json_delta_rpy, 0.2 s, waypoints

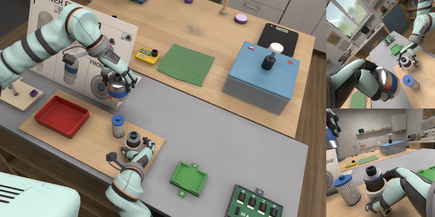R 495 63 44, 47 70 -54, 83 -56 0, 63, tips 13 0 105, 18 76 106, 4 76 105. L 559 160 200, 0 0 -100, -26 97 0, 52, tips 13 -8 105, 18 -72 106, 3 -72 105. Base. Camera 126 -155 778, 58 22 -78, 47 -88 10

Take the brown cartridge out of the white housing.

{"right": {"position": {"x": -2.0, "y": -0.4, "z": 22.6}, "rotation": {"roll": -1.1, "pitch": 0.5, "yaw": 2.5}, "grip": 0.78, "thumb": {"thumb_x": -0.1, "thumb_y": 0.5, "thumb_z": 0.0}, "index": {"index_x": -0.5, "index_y": 0.1, "index_z": 0.1}, "middle": {"middle_x": 0.4, "middle_y": 0.0, "middle_z": -0.1}}, "left": {"position": {"x": 26.1, "y": 37.4, "z": 4.7}, "rotation": {"roll": 0.3, "pitch": -0.4, "yaw": 8.7}, "grip": 0.46, "thumb": {"thumb_x": 2.6, "thumb_y": -33.6, "thumb_z": -8.0}, "index": {"index_x": -0.8, "index_y": 21.7, "index_z": -3.0}, "middle": {"middle_x": 0.6, "middle_y": 12.6, "middle_z": -2.2}}, "base": {"forward": 0.1, "left": -0.1, "turn_left": 0.0}}
